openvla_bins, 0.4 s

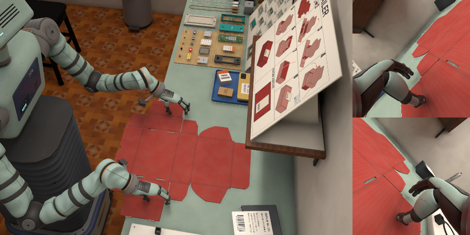R -63 273 1226, 24 65 72, 95 -3 -30, 54, tips 13 6 104, 18 72 105, 3 73 105. L 6 -22 1473, 24 66 71, -96 3 29, 54, tips 13 -7 104, 18 -73 106, 4 -73 105. Base. Camera 1935, -1 -64 -76

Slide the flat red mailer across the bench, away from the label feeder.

122 128 128 129 129 130 192 128 128 128 128 128 128 128 128 128 125 128 129 128 128 130 209 127 127 127 128 128 128 128 128 128 128 128 128
